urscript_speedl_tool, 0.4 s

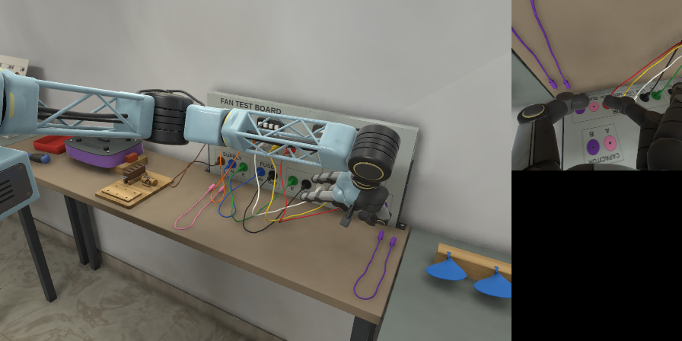R 257 504 771, 11 83 55, -84 -21 50, 23, tips 0 -24 158, 30 124 157, 0 22 160, -30 125 157. Camera 601, 1 45 89, 100 -2 0

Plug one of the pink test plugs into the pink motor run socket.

speedl(in_tool([0.179, -0.110, -0.075, 0.27, 0.64, 0.07]), a=5)
rq_move(218)
set_thumb([0.000, 0.000, 0.000])
set_index([0.000, 0.000, 0.000])
set_middle([0.000, 0.000, 0.000])
set_ring([0.000, 0.000, 0.000])
